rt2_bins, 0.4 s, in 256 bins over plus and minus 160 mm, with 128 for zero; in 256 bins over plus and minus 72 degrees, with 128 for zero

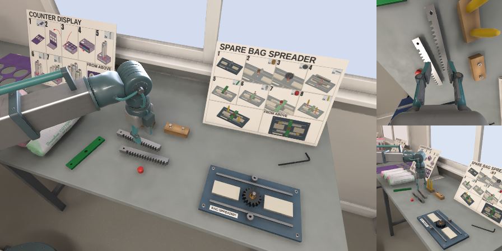R 553 -461 75, 3 7 -100, 94 -35 1, 36. Base. Camera 178 -721 617, 64 18 -75, 29 -96 2

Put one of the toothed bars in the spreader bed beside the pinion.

0 136 145 109 124 130 140 162 128 128 128
